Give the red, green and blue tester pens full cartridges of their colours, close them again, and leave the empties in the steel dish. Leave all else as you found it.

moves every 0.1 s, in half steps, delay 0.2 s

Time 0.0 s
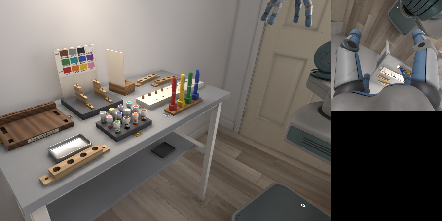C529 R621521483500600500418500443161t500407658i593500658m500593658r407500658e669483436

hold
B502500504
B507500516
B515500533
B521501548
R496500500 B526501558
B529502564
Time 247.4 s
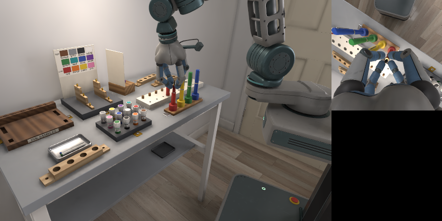C529 R510573433518597519412524459018t500481657i518500658m500518657r481500657e564485421

R500500500520604520500
R500500500520606520500
R500500500520606520500
R500498500520604520500
R500498500521604522500
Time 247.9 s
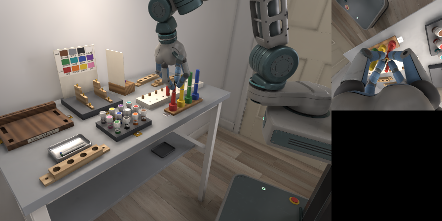C529 R510574433518597519417505555018t500481657i518500658m500519657r481500657e564485416

R502500499521604522500
R502500499520604520500
R500500500520606520500
R500500500521606522500
R500500500521604522500
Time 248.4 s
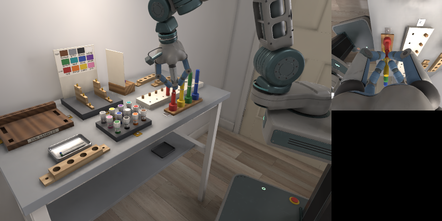C529 R510573433518597519501481598018t500481657i518500658m500519657r481500657e563485411

R500500500520604520500
R501502502520604520500
R500508500521604522500
R500514500520598520500
R500512500512562512500
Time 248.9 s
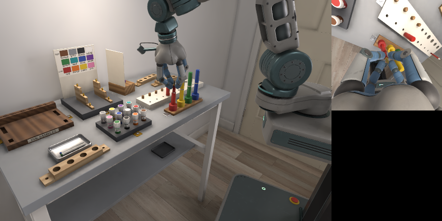C529 R510574433518597519585475547018t500481657i518500658m500519657r481500657e563487407

hold
hold
R500498500500500500500
hold
Rt500505500i494500499m500496500r504500500
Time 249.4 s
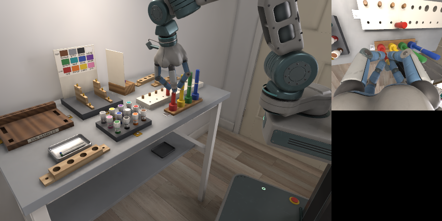C529 R510576433518597519598482500018t500481657i518500658m500519657r481500657e562488405

R500500500500496500500
R500500500499494498500t500505500i494500500m500495500
R500500500499494498500t500503500i499500500m500495500r504500500
R500500500497492499500t500500499m500495500r504500501
R500500500493472494500t500502499i497500499m500498499r500500499
R501502502491446489500t500506497i489500495m500492495r506500496
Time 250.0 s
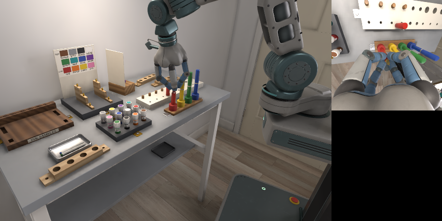C529 R510576433518597519598481503010t500486658i514500658m500515658r485500657e562488405

R500502500486422484500t500511495i483500491m500486491r513500492
R500500500481406482500t500513493i481500489m500481489r517500490
R500500500480398480500r516500491
R502498499480396480500e502496510
R503498501480396480500t500511494
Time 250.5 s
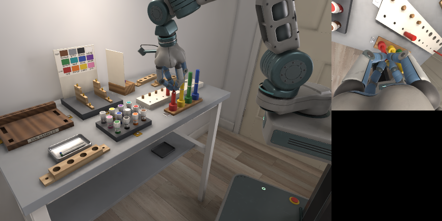C529 R510576433518597519572474565007t500488657i512500657m500513657r487500656e562486408

R501498502480396480500
R501498502481396478500
R503500501481396478500
R502500499479396478500
R503498501479396478500
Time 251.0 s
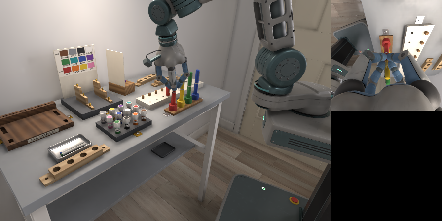C529 R510576433518597519490482598007t500488657i512500657m500513657r486500657e563486411

R501498502480398480500i484500491r518500490
R501500502482398479500
R501500502482396479500
R501500502481396478500
R501500502481396478500
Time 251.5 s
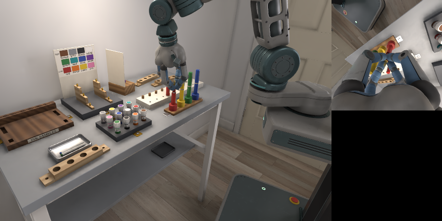C529 R510576433517597519408509537006t500487657i511500657m500512657r486500657e564485417

R501500502481396478500
R501500502479396478500m499484491
R501500502480398480500
R501500502482398479500
R500500500482396479500
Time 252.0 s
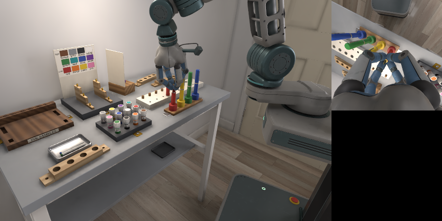C529 R510576433517597519417525450006t500487657i512500657m500512656r486500657e564485422

R500500500482396479500
R501500502482396479500
R501500502481396478500
R501500502482402479500
R500500500488440488500
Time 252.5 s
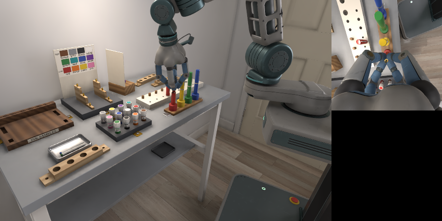C529 R510575433517597519510517402006t500487657i512500657m500512656r487500656e564486427

R500500500496480495500t500512494i482499490r516499491
hold
Ri482499490r516499491
Rt500509495i486499492m500488493r512499493
R500500500501502502500t500503499i495500498m500496498r504500498
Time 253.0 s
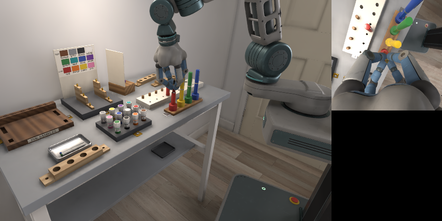C529 R510575433518597518546508412006t500487657i513500658m500512656r487500656e564486428

R500498500503508501500t500499500i501500500m500501500r499500500
R500494500506526504500t500497500i503500500m500503500r497500500
R500492500509546509500t500496500i504500500m500504500r496500500
R503490501514572516500
R503490501517594519500t500498500i504500499r499500500
R500494500519604518500i502500499m500502500r499500500
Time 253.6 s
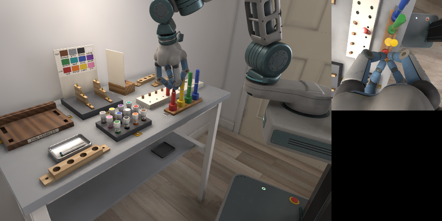C529 R510574433517597519528513405013t500484658i516500658m500516657r484500656e564486427

R499498498520606520500t500499500r499500501e496500476
R499500498520606520500
R500500500520604520500r499500501
R499500503520604520500
R500500500520604520500
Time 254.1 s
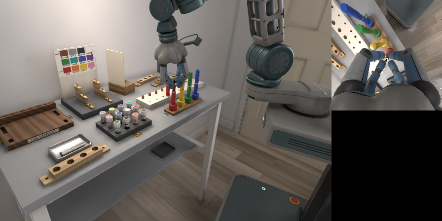C529 R510573433518597519437526427018t500481658i519500657m500518657r482500657e565485423

R501500497520606520500
R500500500521606522500
R501500502521604522500
R500500500520604520500
R500500500520606520500
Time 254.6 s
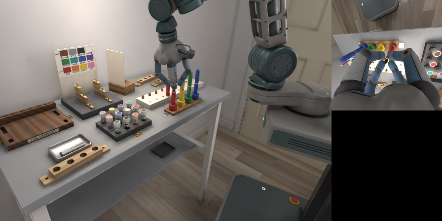C529 R510573433518597519403514518018t500481658i519500657m500518657r481500657e564485418

R500500500520606520500
R500500500521604522500
R500500500521604522500
R500500500520604520500
R501500502520604520500
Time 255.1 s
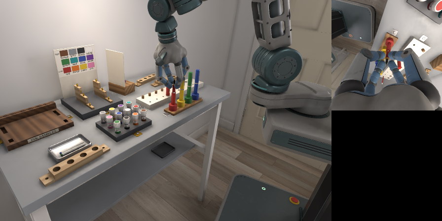C529 R510573433518596519462489592018t500481658i519500657m500518657r481500657e563485413

R501500502521604522500
R500500500521606522500
R500498500521606522500
R500500500520604520500
R502508499520604520500
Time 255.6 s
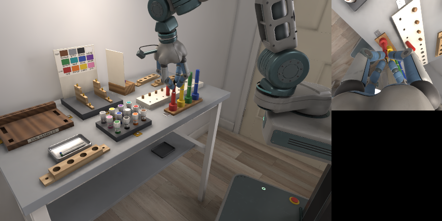C529 R510573433518597519558474577018t500481658i519500657m500518657r481500657e563486408

R500516500520598520500
R500512500512560512500
R500504500504520505500
hold
R500500500500500500500
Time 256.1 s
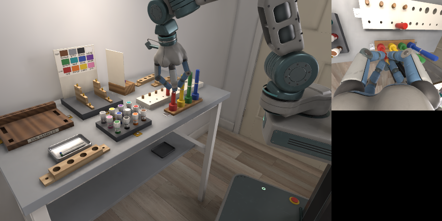C529 R510575433518597519598482501018t500481658i519500657m500518657r481500657e562488404

hold
R500500500t500506500i495500500m500496501r505500500
R502498499500498500500
R502498499500494500500t500506500i495500500m500496500r505500500
R500500500497494499500t500501500i495500500m500494500r505500500
R500500500497490497500t500500499i499500500m500494500r501500500
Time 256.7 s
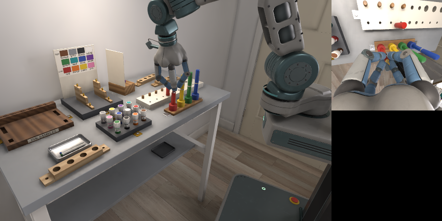C529 R510575433518597519598482501012t500485658i516500658m500516658r485500658e562488404

R500500500495472494500t500505497i495500497m500496497r505500497
R500502500491446489500t500510495i489500493m500490493r512500493
R501502502485422485500t500514493i482500490m500484489r518500490
R501498502481406482500i482500490m500482490r518500490
R500498500480398480500m500482490
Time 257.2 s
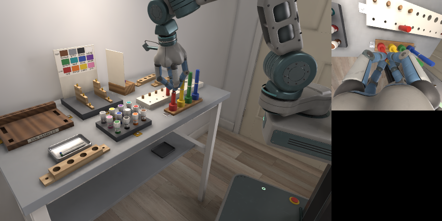C529 R510575433518597519594478525008t500487657i513500657m500514658r487500657e562488405

R500498500480396480500
R500498500480396480500i484500491
R501498502482398479500
R501498502482398479500
R502500499480396480500
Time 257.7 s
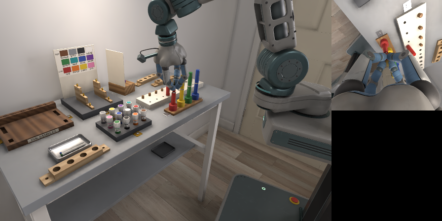C529 R510575433518597519530477593007t500488657i512500657m500513657r487500657e563486410

R503498501479396478500e501498513
R501498502479396478500r519500488
R500500500482398479500
R501500502482398479500
R500498500481396478500
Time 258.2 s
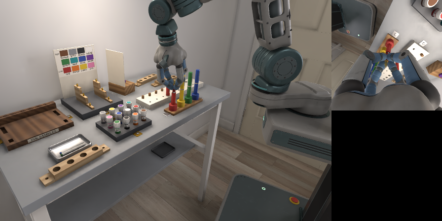C529 R510575433517597519436497577006t500488657i512500656m500513657r487500658e563485414

R500498500479396478500
R503500501480398480500
R503500501482398479500
R500498500482396479500
R500500500480396480500
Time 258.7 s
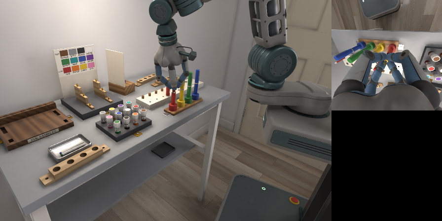C529 R510575433517597519402519490006t500487657i512500656m500512657r487500657e564485419

R503500503476402491500
R504500505471408500500
R504498505472416506500
R503500503475426509500
R503500503481438511500
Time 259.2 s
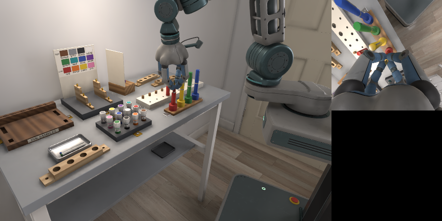C529 R510575433512598513455517412006t500487657i513500657m500512657r488500657e569484427

R503498501485452511500
R500496500490472507500
R500494500
R500492500
R500492500
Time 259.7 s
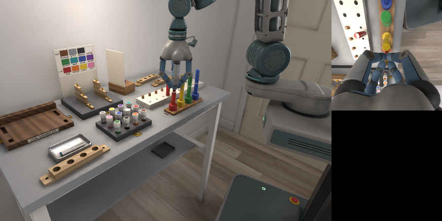C529 R511575433500600501504501400006t500487657i513500657m500512657r488500657e577482434

hold
R498498501
Ri484499491m499483490r518499490
hold
R500496500
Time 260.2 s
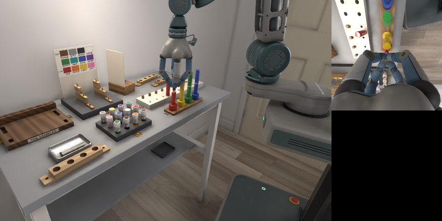C529 R510573433500600500504500400006t500488657i513500657m500512657r488500657e578482435

R501476502
R497458508i484499491m499483490r518499489
R484470529
R468494551i484499491m499483490r518499489
R457518570t500512494i484499491m499483490r518499489
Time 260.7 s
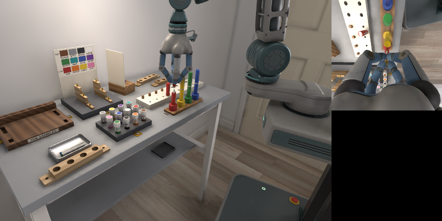C529 R510568434500600500504500400006t500488657i512500657m500512657r487500657e579482435

R454536575i484499491m499483490r518499489
R466560557i484499491m499483490r518499489
R481580530i484499491m499483490r518499489
R493576510i484499491m499483490r518499489
R499560503i484499491m499483490r518499489
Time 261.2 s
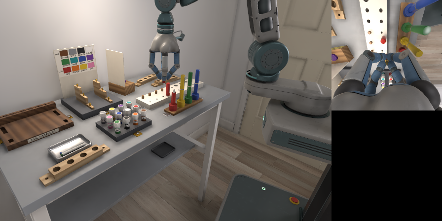C529 R500577451501600499504499400006t500488657i513500657m500512657r488500657e565486442

R502542499i484498491m499483490r518498489
R502528499i484498491m499483490r518498489
Ri484498491m499483490r518498489
R500502500i484498491m499483490r518498489
Ri484498491m499483490r518498490
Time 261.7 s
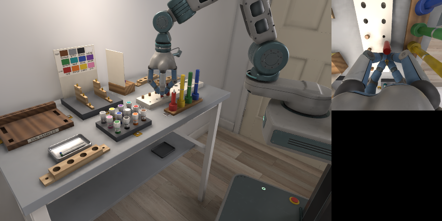C529 R499590451500600500504500400006t500488657i513500657m500513657r488500657e561488443

Ri484498491m499483490r518498490
Ri484498491m499483490r518498490
Ri484498491m499483490r518498489
Ri484498491m499483490r518498489
Ri484498491m499483490r518498489
Ri484498491m499483490r518498489
Ri484498491m499483490r518498489
Rt500509496i488499494m499487493r514499493
Rt500503499i496499498m500496498r505499498
Rt500499500i501500500m500501500r499500500
Rt500497500i503500500m500503500r497500500
Rt500495499i504500499m500504499r495500499
Rm500504500
Rt500497500i502500500m500502500r498500500
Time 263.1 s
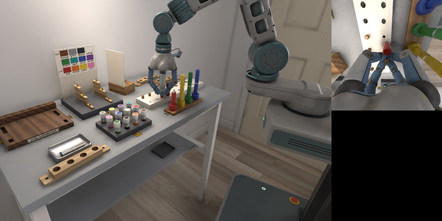C529 R499590451500600500504500400011t500485658i515500657m500515657r485500657e561488443

Ri502500501m500501501r499500501
R500496500m500501501
R500478500r499500500
R499456498
R502436495
R508426488
